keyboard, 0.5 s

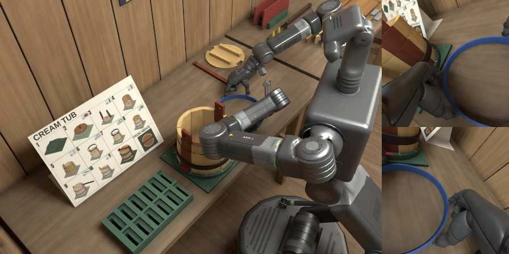R 156 1119 1179, 1 99 -14, -100 0 -5, 55, tips 13 -1 124, 14 95 125, 6 44 74, -10 40 67, -22 39 60. L 168 1118 986, -1 99 14, 100 0 5, 55, tips 13 1 125, 14 -95 125, 6 -44 75, -10 -41 66, -21 -39 60. Base. Camera 1146, -3 74 67, 100 4 0

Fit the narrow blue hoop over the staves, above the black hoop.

R> d6 r96 s3 k1 e4 x1 thumb 1 1 1 index 1 0 0 L> a6 r96 s3 i1 e3 x1 thumb 1 0 -1 index 1 0 0
